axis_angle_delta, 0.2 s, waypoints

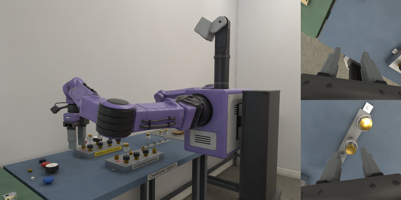R 617 -306 122, 0 0 -100, -78 -63 -1, 43. L 421 456 182, 0 -1 -100, 38 -92 1, 45. Base. Camera -340 908 405, 65 -75 -6, -76 -65 0

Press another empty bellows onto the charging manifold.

right position: 0.1 -0.2 -0.5; rotation: -0.60 -0.80 -0.07 0.2
left position: 0.0 0.0 0.0
